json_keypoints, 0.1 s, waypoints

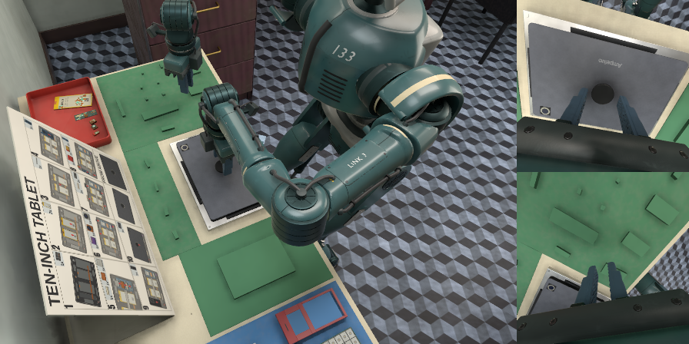R 364 -222 942, 0 0 -100, -70 -72 0, 18. L 361 14 903, 0 0 -100, -1 100 0, 49. Base. Camera 557 536 1693, -28 -48 -83, -90 43 5
{"right": {"points": [363.9, -222.2, 1062.1, 377.1, -208.8, 942.1, 350.8, -235.9, 942.1]}, "left": {"points": [361.3, 13.9, 1022.9, 361.1, 48.5, 903.0, 361.6, -20.2, 902.9]}, "base": [0.0, 0.0, 0.000]}

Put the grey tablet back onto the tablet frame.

{"right": {"points": [363.7, -221.9, 1062.1, 377.1, -208.8, 942.1, 350.7, -235.8, 942.1]}, "left": {"points": [360.5, 14.5, 1041.0, 360.6, 48.6, 920.9, 360.3, -20.1, 921.0]}, "base": [0.5, 0.3, 0.000]}
